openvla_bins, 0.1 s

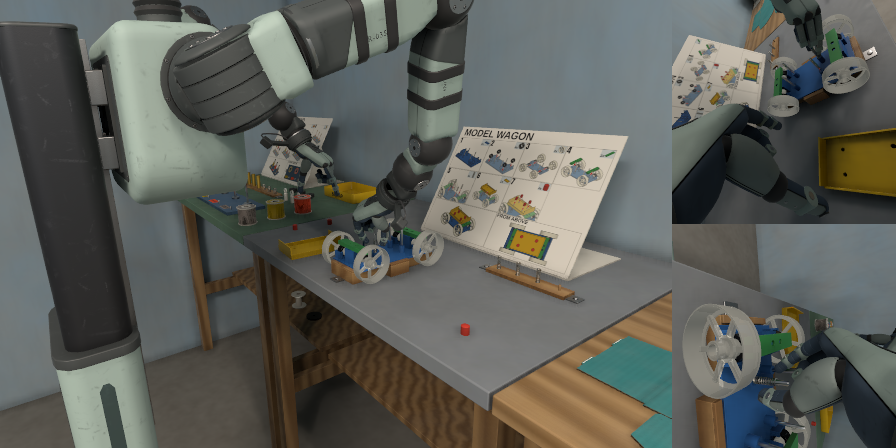R 77 33 932, 20 75 63, -89 -13 44, 14, tips 12 20 105, 12 57 106, 5 37 62, -9 33 55. L -42 -81 1098, 3 95 30, -91 -10 40, 61, tips 12 10 103, 13 -89 104, 6 -37 63, -8 -34 56. Base. Camera 374, -4 -96 -28

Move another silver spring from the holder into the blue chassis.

128 127 128 128 128 128 38 128 129 128 128 128 128 128 128 128 128 128 128 128 128 128 128 128 128 190 128 128 128 128 128 128 128 128 128 128 128 128 128 128 128
